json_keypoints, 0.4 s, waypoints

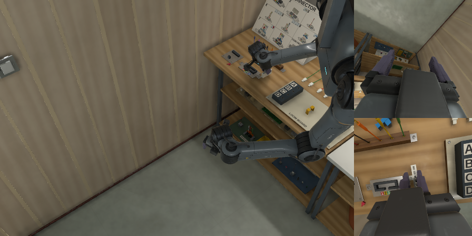R 207 -504 64, -34 -28 -90, -69 73 4, 22. L 446 103 136, 10 -28 -95, 90 -39 21, 94. Base. Camera 424 1053 1496, 12 -63 -76, -99 -12 -6
{"right": {"points": [248.4, -470.7, 171.3, 221.4, -519.4, 62.9, 192.7, -489.0, 64.5]}, "left": {"points": [433.9, 136.6, 250.1, 496.8, 80.2, 147.6, 394.7, 125.0, 123.7]}, "base": [0.0, 0.0, 0.000]}

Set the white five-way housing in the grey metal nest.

{"right": {"points": [248.5, -484.0, 181.4, 245.8, -526.6, 68.8, 226.3, -521.4, 69.1]}, "left": {"points": [434.0, 136.9, 250.5, 497.0, 80.6, 148.0, 394.9, 125.4, 124.0]}, "base": [-0.1, 0.0, 0.000]}
